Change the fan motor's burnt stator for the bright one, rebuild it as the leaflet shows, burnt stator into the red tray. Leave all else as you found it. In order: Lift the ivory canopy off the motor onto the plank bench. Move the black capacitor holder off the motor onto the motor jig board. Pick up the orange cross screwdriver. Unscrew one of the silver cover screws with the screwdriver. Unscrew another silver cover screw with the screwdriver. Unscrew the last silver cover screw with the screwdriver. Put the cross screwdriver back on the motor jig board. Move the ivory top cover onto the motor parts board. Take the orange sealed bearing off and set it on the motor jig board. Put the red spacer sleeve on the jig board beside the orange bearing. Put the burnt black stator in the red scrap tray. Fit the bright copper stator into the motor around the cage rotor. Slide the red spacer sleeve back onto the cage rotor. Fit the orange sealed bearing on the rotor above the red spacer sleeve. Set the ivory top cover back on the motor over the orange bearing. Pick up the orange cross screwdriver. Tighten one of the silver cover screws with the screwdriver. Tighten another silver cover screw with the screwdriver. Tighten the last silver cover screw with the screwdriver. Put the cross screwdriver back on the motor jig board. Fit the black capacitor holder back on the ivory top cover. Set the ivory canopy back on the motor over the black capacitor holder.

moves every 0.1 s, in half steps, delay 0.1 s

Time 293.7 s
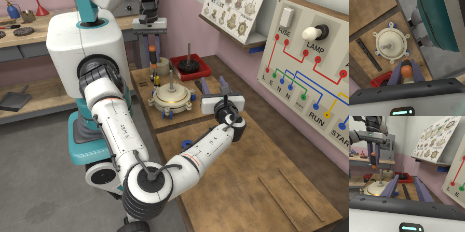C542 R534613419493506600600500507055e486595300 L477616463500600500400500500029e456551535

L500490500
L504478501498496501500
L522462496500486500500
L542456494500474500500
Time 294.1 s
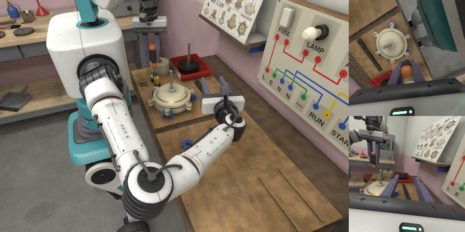C542 R534613419493506600600500507055e486595300 L478614463500600500400500499029e456550535

L555466490500468500500e513474473
L562480490500466500500
L563490488501466498500
L565498487501466498500
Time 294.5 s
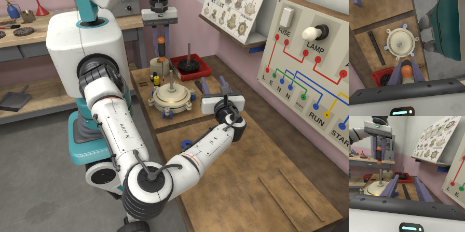C542 R534613419493506600600500507055e486595300 L489607461499600500403499477029e459546529

L566500491499464498500
L567502488500464500500
L567504488500466500500e525496464
L564510490499466498500
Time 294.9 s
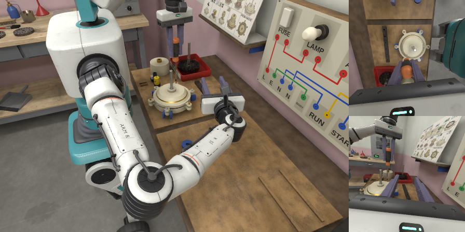C542 R534613419493506600600500507055e486595300 L503607458499600500413499452029e465545522

L560518491499466498500
L554526492499468498500
L542524494499476498500
L526516496499476498500
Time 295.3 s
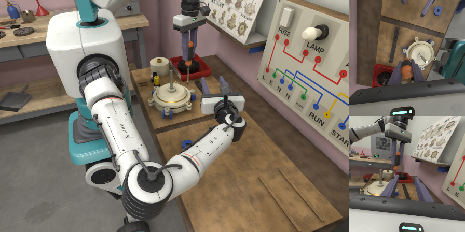C542 R534613419493506600600500507055e486595300 L516611456499600500428499431029e470546515

L514508498500450500500e500490487
L504502499500420500500e493478490
L499500498502404499500
L498500501500402500500
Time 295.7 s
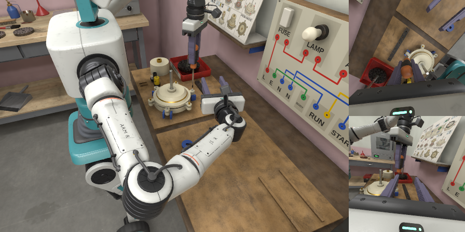C542 R534613419493506600600500507055e486595300 L520613455500600500459500409029e471545512

L498500499500402500500e488476489
L499502498500402500500
L499500498500400500500e488474487
L500500500500400500500
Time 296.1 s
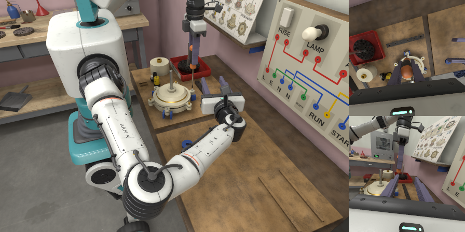C542 R534613419493506600600500507055e486595300 L520613455500600500523500403029e469540509

L500500500500402500500e487476485
L500502500500402500500
L498500501499400498500e484474482
L498500501499400498500
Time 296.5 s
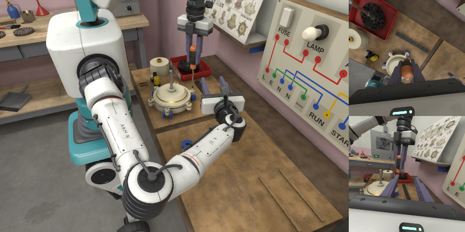C542 R534613419493506600600500507055e486595300 L520614455500600500588500453029e466535506

L500500500500402500500e487474477
L500500500500408500500
L502500499500442500500
hold
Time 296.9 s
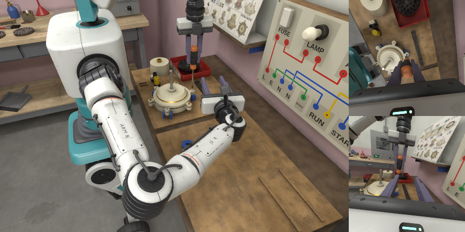C542 R534613419493506600600500507055e486595300 L520614455500600500597500524029e463530502

hold
hold
L500508500
L498514499499506498500
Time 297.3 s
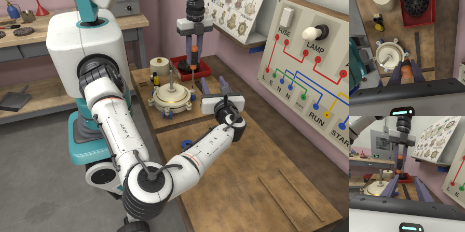C542 R534613419493506600600500507055e486595300 L520614455500600500595500532029e463529501

L498510501499542498500e503510512
L501506502500584500500e510520520
L502504501501602502500
L501504502500606500500
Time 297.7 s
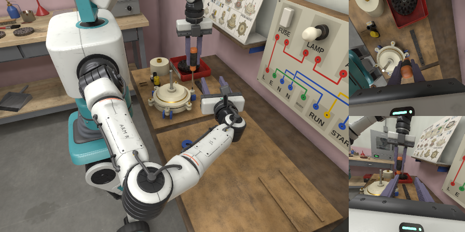C542 R534613419493506600600500507055e486595300 L520615455501600500600499501029e464532503

L501504502500606500500e513528523
L501504502500606500500
L498504501502606499500e513526515
L498504501502606499500
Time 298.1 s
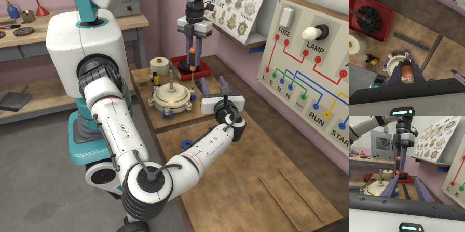C542 R534613419493506600600499507055e486595300 L520615455500600499571499430029e468538508

L501504504500604500500e512526513
L503504503501604502500
L501504502502606499500
L500504500502606499500e510522507
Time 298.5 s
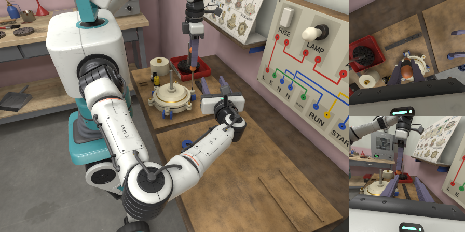C542 R534613419493506600600500507055e486595300 L520615455500600499510499401029e470544511

L501504502502606499500
L501504502502606499500
L501504502502606499500e508522506
L501504502502606499500
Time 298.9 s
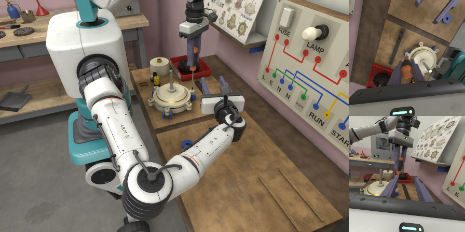C542 R534613419493506600600499507055e486595300 L520615455500600500428500430029e472549513

L501504502502606499500e507520504
L501504502502606499500
L503504503500604500500e507520504
L503504503500604500500
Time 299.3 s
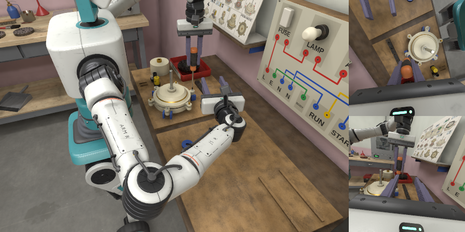C542 R534613419493506600600500507055e486595300 L520615455500600500400500502029e474553514

L498504501501606498500
L500502500501606498500e505516503
L502502501500606500500
L502502501500606500500e505516503
